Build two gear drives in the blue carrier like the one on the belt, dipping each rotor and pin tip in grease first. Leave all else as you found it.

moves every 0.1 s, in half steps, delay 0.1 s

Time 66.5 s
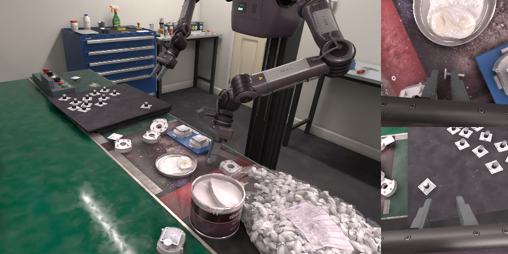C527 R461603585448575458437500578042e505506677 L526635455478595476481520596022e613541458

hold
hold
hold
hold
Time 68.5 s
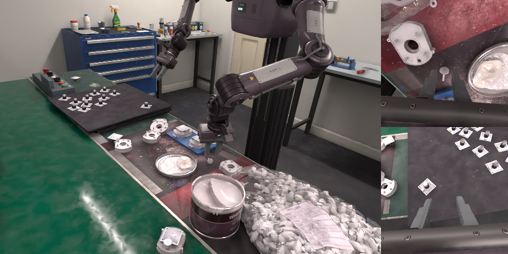C527 R461603585448574458437500578042e505506677 L526631453496598520402500481026e596543459

L500510503
L499520504
L500522506
L500520506
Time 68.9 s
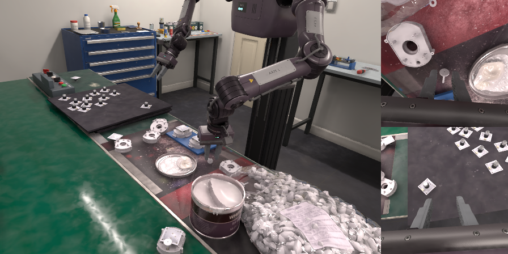C527 R461603585448575458437500578042e505506677 L526634453496598520402500481026e595544460

L502518504
L502516504
L503510503
hold
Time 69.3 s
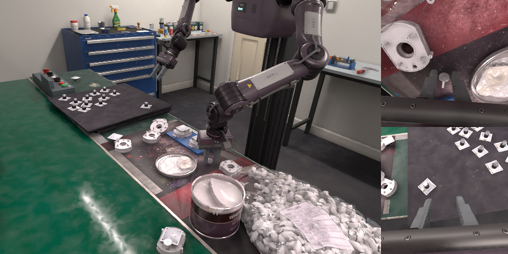C527 R461603585448574458437500578042e505506677 L526638454496598520402500481026e595545461

L502498501
L502498501500500500486
hold
hold
hold
